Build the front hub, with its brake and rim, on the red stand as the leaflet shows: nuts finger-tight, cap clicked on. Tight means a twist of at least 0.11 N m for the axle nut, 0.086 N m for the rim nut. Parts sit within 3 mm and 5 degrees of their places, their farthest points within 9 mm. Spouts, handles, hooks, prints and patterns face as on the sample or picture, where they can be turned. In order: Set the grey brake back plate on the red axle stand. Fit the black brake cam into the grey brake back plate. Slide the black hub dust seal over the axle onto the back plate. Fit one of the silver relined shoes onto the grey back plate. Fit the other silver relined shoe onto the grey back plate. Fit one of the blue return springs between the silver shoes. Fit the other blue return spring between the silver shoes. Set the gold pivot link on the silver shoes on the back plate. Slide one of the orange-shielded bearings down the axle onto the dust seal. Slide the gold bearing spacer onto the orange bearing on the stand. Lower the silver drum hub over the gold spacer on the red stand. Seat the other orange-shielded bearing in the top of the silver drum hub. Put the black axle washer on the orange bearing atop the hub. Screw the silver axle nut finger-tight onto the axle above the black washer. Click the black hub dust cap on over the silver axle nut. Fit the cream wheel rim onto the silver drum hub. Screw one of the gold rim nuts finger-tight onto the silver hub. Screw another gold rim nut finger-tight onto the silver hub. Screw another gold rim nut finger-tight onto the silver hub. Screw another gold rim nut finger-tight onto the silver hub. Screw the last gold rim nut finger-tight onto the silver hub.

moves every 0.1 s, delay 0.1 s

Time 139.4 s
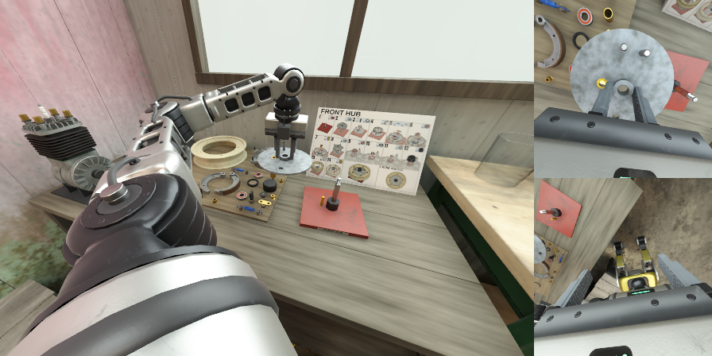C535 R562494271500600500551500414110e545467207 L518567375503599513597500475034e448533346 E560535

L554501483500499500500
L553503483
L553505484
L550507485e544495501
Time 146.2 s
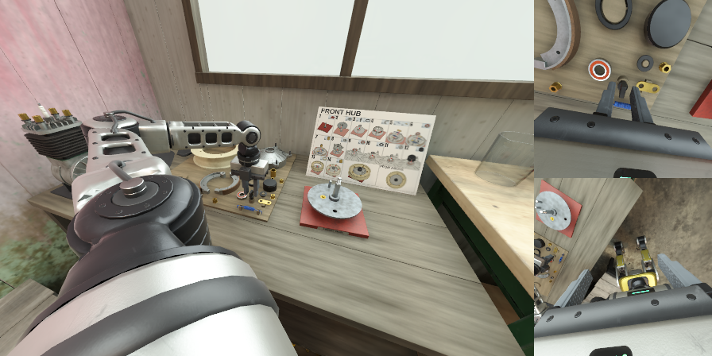C535 R562493271500600501551501414110e545467207 L487602371500600500595500470026e427535334 E560535

hold
L500500500500500500474
hold
hold
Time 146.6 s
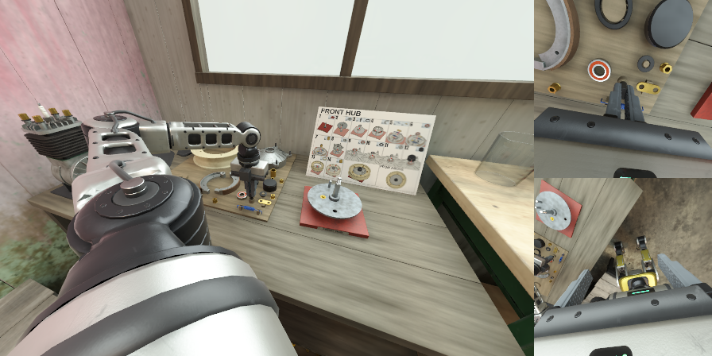C535 R562493271500600501551501414110e545467207 L487602371500600500595500470008e427535334 E560535

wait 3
L500498500
L500488500
L501478499
L507476497
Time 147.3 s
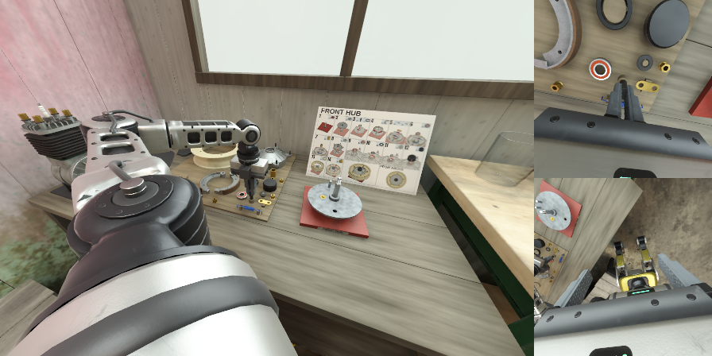C535 R562493271500600500551501414110e545467207 L487599371500600500595500470007e426535334 E560535

L516480494
L531483490
L542485487500499500500
L547488485500498500500
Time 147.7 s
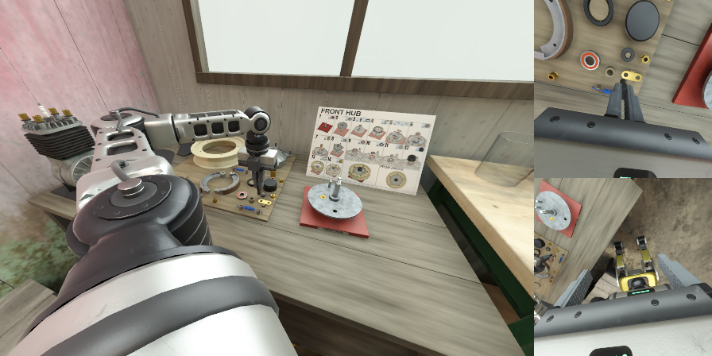C535 R562493271500600501551500414110e545467207 L497591368500600500595500470007e430535336 E560535

L548490484
L548491483500499500500
L548493483500499500500
Re500499500 L548495483500499500500e542495515
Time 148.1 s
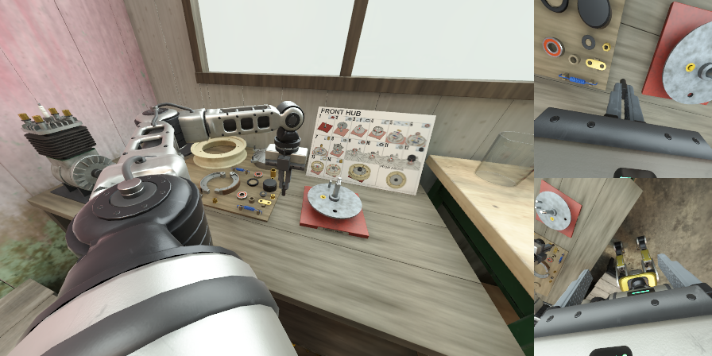C535 R562493271500600501551500414110e545467207 L517586361500600500596500472007e444535345 E560535

L548498483500499500500e544494513
L549499484500499499500e546496510
L548503484500499500500e546499507
L545505485500499500500e544498503
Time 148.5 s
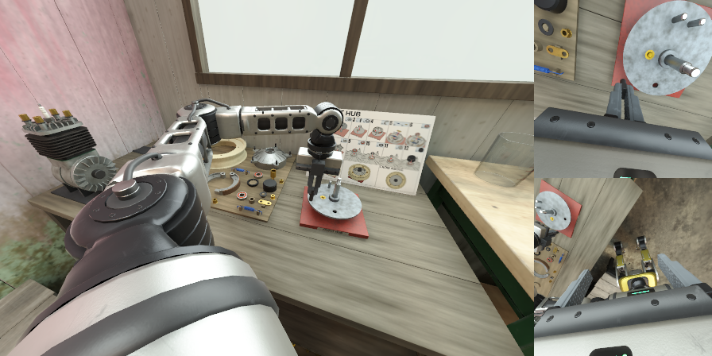C535 R562494271500600500551500414110e545467207 L538586354500600500596500473007e463534351 E560535

L540507486500499499500
L528508490500499499500
L516510494
L506507498
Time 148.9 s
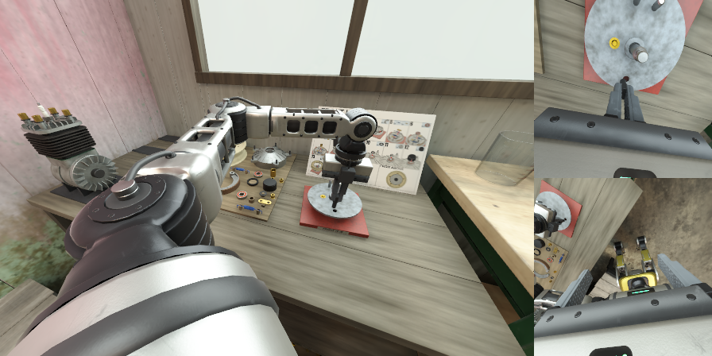C535 R562493271500600501551501414110e545467207 L552588349499600500597501475007e480533352 E560535

L502502500
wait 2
L499501501
L499503501
L499507501
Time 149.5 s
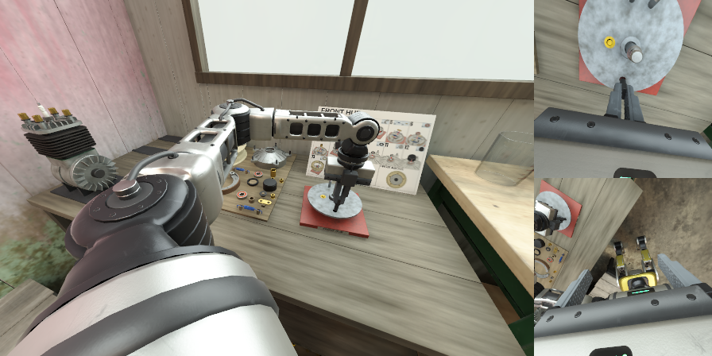C535 R562493271500600501551501414110e545467207 L553590349500600500597500475007e481534352 E560535

L500510500
L500512500
L500512500
L500512500
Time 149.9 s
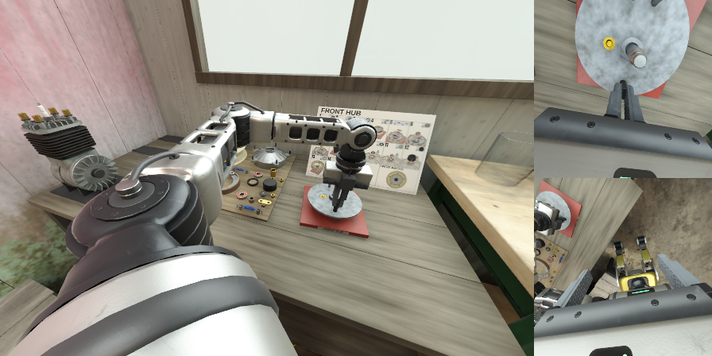C535 R562493271500600501551501414110e545467207 L553594349500600500597500475007e481535351 E560535

L500510500
L500506500
hold
hold
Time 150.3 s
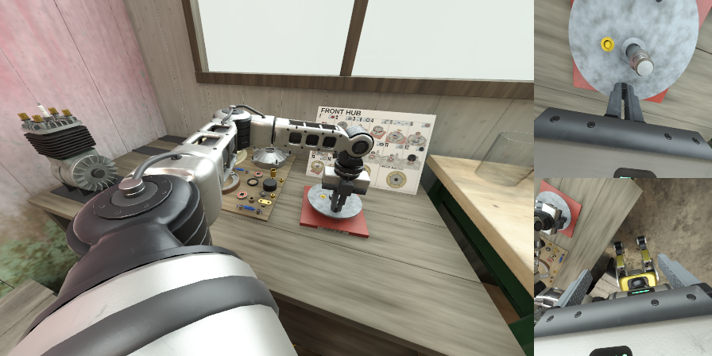C535 R562493271500600501551501414110e545467207 L553598349500600500597500475007e481536351 E560535

hold
L500501500499500500510
L500501500499500500509
hold
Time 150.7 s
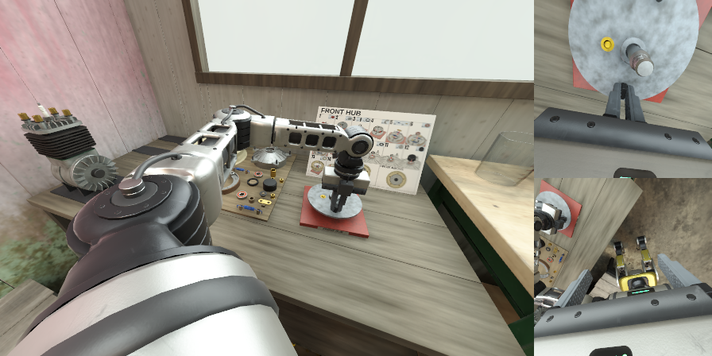C535 R562493271500600501551501414110e545467207 L553598349500600500597500475017e481536352 E560535

hold
L497494502500500500540
L492484506500502500540
L483477513500504500540
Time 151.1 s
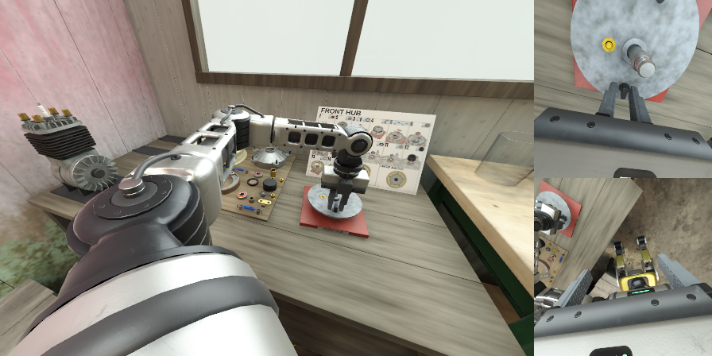C535 R562493271500600501551501414110e545467207 L552596350500600499597500474037e481536352 E560535

L472477521500507500514
L462483527500510500500
L458491531500511500500
L458497532500511500500
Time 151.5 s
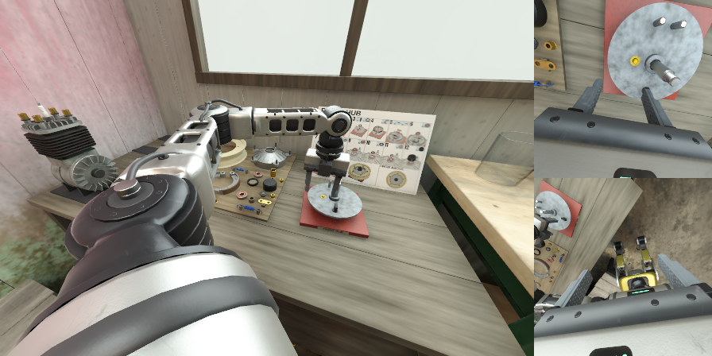C535 R562493271500600501551501414110e545467207 L539588359500600499593500463066e470534352 E560535

L457502532501511501500e467498493
L457504531501510501500
L458506531500510500500
L458509531500511500500
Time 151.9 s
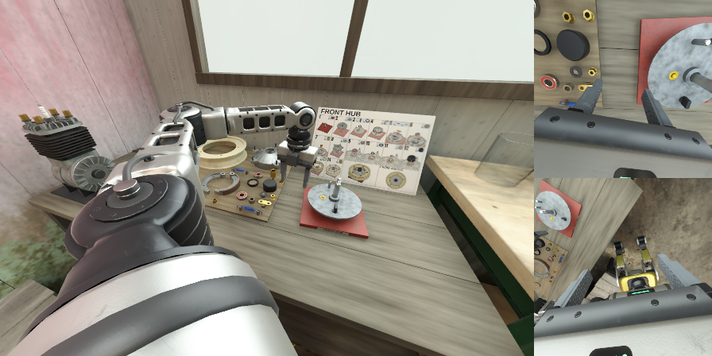C535 R562494271500600500551501414110e545467207 L521589373500600500586500450066e455535349 E560534

L458510532500511500500
L459511531500511501500
L459514530500511501500
L461516529501510500500
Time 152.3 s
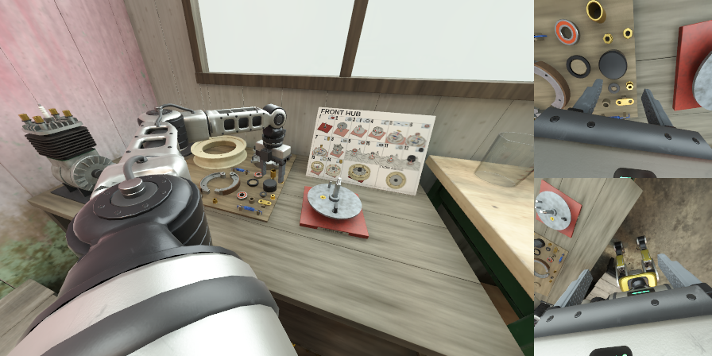C535 R562494271500600501551501414110e545467207 L504594386500600499577500436066e445535346 E560535

L463517527501509500500
L469515523500508500500
L478513517500506500500
L487509510501504500500
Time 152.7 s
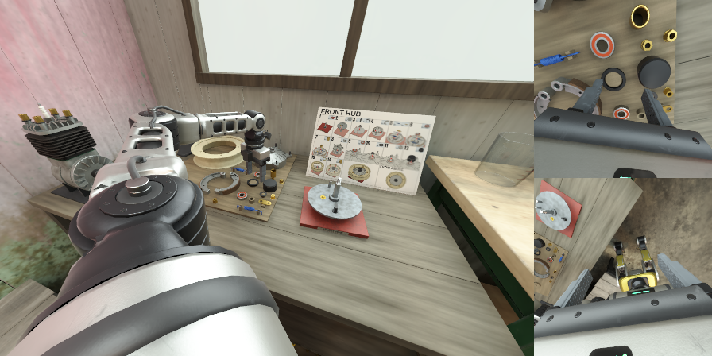C535 R562494271500600501551501414110e545467207 L489601397500600500568500427066e441536344 E560535

hold
L499500501
hold
hold
L500507500
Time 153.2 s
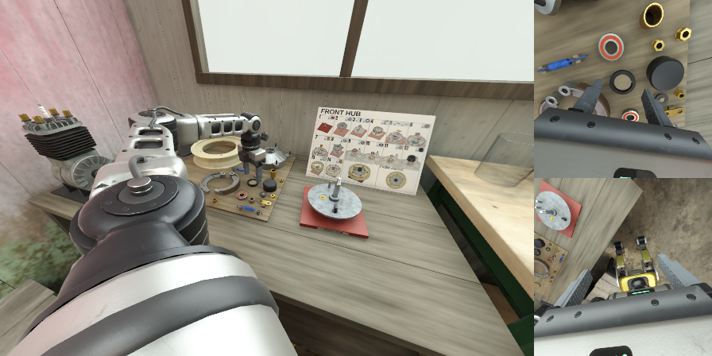C535 R562494271500600501551501414110e545467207 L487602398500600500567500425066e441536344 E560535

L500515501499499500500
L499517501
L500513500
L500507500
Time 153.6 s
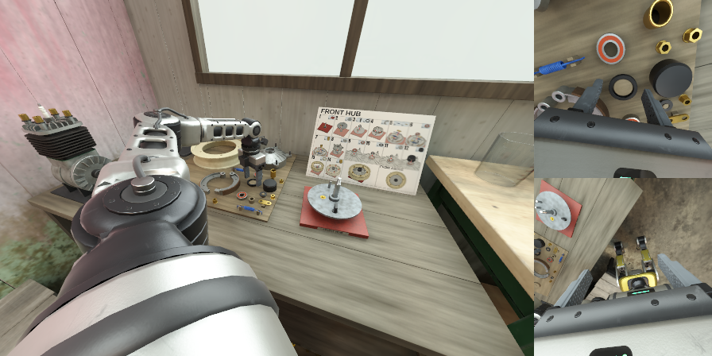C535 R562494271500600501551501414110e545467207 L487608399500600499567500426066e442536344 E560535

hold
hold
L500500500500500500460
L500500500500500500460
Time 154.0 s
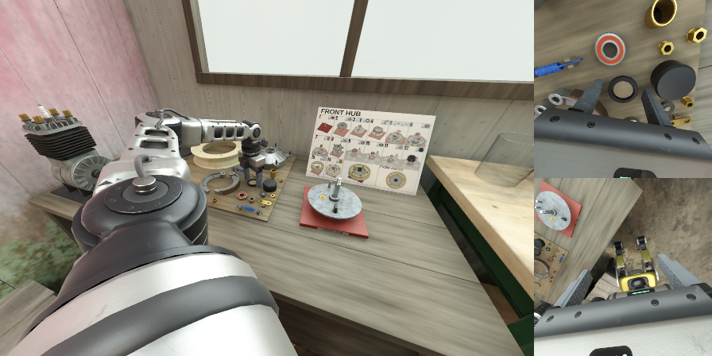C535 R562494271500600501551501414110e545467207 L487609399500600500567500426066e443537344 E560535

L500500500500500500460
L500500500500500500490
L500500500500500500490
L500500500500500500490
L500498500
L500487500
L501475499
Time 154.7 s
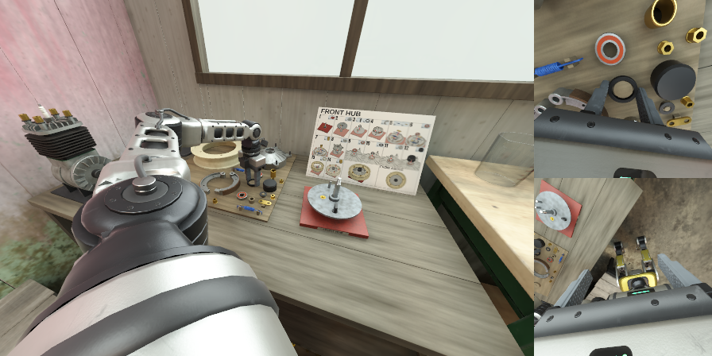C535 R562494271500600501551501414110e545467207 L487609399500600499567500426047e443537344 E560535

L508472496
L517475492
L530476486
L539476480
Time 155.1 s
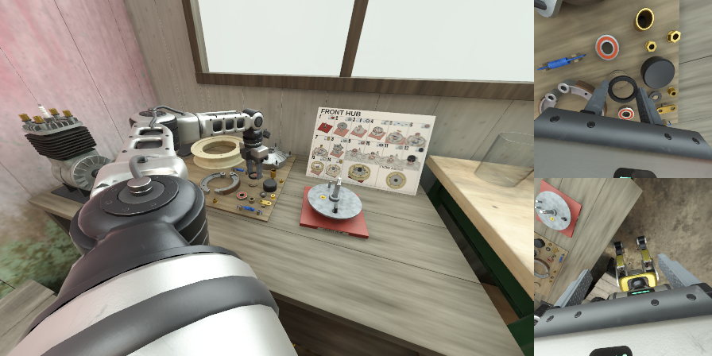C535 R562494271500600501551501414110e545467207 L489599398500600500567500426047e442536344 E560535

L543476478
L545477478
Re500500501 L545478478e525494509
L545479477
